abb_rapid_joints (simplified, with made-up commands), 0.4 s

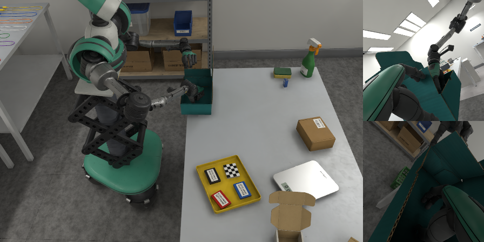R joints 77 45 -94 99 89 -37 -40, 477 -51 767, 15 1 -99, 10 99 3, 44, tips 14 24 122, 23 87 125, 6 79 125, -10 40 64, -21 39 59. L joints 8 33 -5 95 121 -71 -82, 433 137 841, 10 -78 -62, -20 59 -78, 84, tips 15 1 126, 24 -98 126, 6 -99 126, -10 -40 65, -21 -39 59. Torso joints 225. Base. Camera 534 -1372 1917, -8 71 -70, 100 5 -6
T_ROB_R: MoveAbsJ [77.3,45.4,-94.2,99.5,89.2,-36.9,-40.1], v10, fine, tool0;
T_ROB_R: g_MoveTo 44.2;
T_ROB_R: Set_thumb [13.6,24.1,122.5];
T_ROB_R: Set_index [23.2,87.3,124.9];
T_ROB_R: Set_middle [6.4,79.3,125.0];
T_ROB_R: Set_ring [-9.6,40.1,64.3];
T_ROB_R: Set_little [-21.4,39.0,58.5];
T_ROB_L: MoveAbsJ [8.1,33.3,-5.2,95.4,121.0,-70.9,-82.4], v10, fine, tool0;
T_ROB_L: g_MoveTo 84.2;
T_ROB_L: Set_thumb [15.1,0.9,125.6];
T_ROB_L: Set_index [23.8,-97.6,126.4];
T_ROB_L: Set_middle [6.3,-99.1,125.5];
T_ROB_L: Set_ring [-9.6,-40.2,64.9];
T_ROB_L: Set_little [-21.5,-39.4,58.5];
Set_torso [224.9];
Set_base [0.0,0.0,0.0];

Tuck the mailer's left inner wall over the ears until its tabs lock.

T_ROB_R: MoveAbsJ [76.5,44.9,-94.9,98.1,89.1,-36.9,-40.9], v30, fine, tool0;
T_ROB_R: g_MoveTo 52.2;
T_ROB_R: Set_thumb [15.5,14.3,124.4];
T_ROB_R: Set_index [24.0,82.8,125.1];
T_ROB_R: Set_middle [6.4,79.5,125.0];
T_ROB_R: Set_ring [-9.8,40.5,63.6];
T_ROB_R: Set_little [-21.1,38.8,57.8];
T_ROB_L: MoveAbsJ [11.6,35.1,-9.0,97.8,114.7,-68.4,-79.9], v40, fine, tool0;
T_ROB_L: g_MoveTo 34.5;
T_ROB_L: Set_thumb [15.8,-30.0,123.7];
T_ROB_L: Set_index [23.0,-78.9,126.0];
T_ROB_L: Set_middle [6.3,-82.1,124.5];
T_ROB_L: Set_ring [-9.6,-40.2,60.6];
T_ROB_L: Set_little [-20.9,-39.8,54.7];
